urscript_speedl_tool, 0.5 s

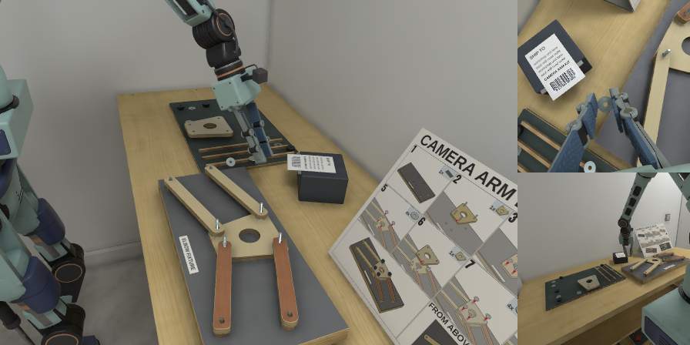R 28 420 758, 40 90 -19, -44 0 -90, 23. Base. Camera 541, 3 53 85, 100 -5 0

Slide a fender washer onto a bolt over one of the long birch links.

speedl(in_tool([0.093, 0.205, 0.050, -0.17, 0.01, 0.33]), a=5)
rq_move(219)
set_base([0.000, 0.000, 0.000])
